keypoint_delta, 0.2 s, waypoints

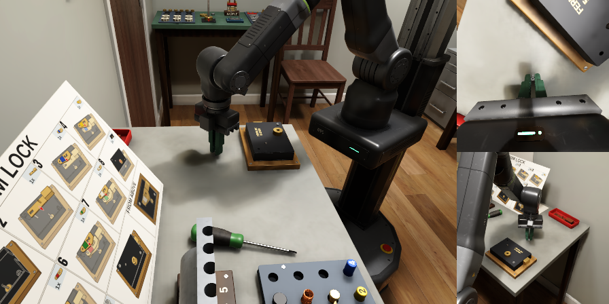R -17 466 666, 0 100 0, 76 0 -65, 8. Base. Camera 489, 2 58 81, 100 -3 0

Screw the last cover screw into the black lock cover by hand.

R501477500501499496495500503 B500500500
